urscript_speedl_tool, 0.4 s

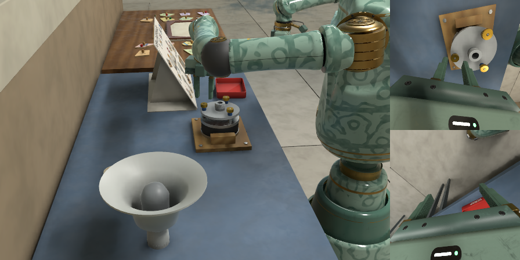R 344 552 1634, 0 100 0, -36 0 -93, 110. L 22 533 1232, 0 100 0, 95 0 -30, 34. Base. Camera 688, -1 47 88, 100 1 0

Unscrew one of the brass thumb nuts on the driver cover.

speedl(in_tool([0.000, 0.000, 0.000, 0.00, 0.00, 0.00]), a=5) # right
rq_move(0) # right
speedl(in_tool([0.001, -0.002, 0.008, 0.00, 0.00, 0.00]), a=5) # left
rq_move(176) # left
set_base([0.000, 0.000, 0.000])
